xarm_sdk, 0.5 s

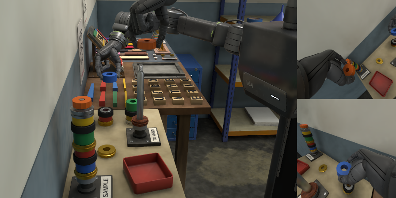R 546 -199 1021, 0 59 -81, 100 0 0, 23, tips 13 15 104, 13 64 105, 5 38 53, -9 35 47, -18 35 43. L 549 119 1194, 0 0 -100, -93 36 0, 20, tips 14 -17 104, 13 -61 106, 5 -37 53, -8 -36 47, -18 -35 42. Base. Camera 782 724 1346, -34 -86 -39, -93 36 3
right.set_servo_cartesian([546.1, -199.3, 1020.6, -179.7, -36.2, 89.8])
right.set_gripper_position(244)
right.move_thumb(12.6, 15.1, 104.4)
right.move_index(12.9, 64.1, 105.4)
right.move_middle(5.4, 37.7, 52.6)
right.move_ring(-8.8, 35.2, 47.3)
right.move_little(-18.5, 35.4, 42.7)
left.set_servo_cartesian([549.1, 118.8, 1194.4, -179.9, 0.2, -111.3])
left.set_gripper_position(211)
left.move_thumb(14.1, -16.6, 104.2)
left.move_index(13.5, -61.0, 105.7)
left.move_middle(5.4, -37.4, 53.0)
left.move_ring(-8.2, -35.9, 47.3)
left.move_little(-18.3, -35.2, 42.5)
base.move(0.0, 0.0, 0.0)

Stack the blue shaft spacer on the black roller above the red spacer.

right.set_servo_cartesian([557.3, -219.9, 930.5, -179.8, -36.0, 89.6])
right.set_gripper_position(85)
right.move_thumb(14.5, 36.0, 99.4)
right.move_index(15.2, 42.7, 99.4)
right.move_middle(5.4, 37.7, 52.5)
right.move_ring(-8.9, 35.3, 47.1)
right.move_little(-18.2, 35.5, 42.7)
left.set_servo_cartesian([549.2, 118.6, 1194.4, -180.0, 0.3, -111.3])
left.set_gripper_position(52)
left.move_thumb(15.9, -38.5, 98.2)
left.move_index(15.3, -39.6, 99.3)
left.move_middle(5.4, -37.4, 52.9)
left.move_ring(-8.3, -35.1, 48.1)
left.move_little(-18.0, -35.3, 42.3)
base.move(-0.2, 0.0, 0.0)
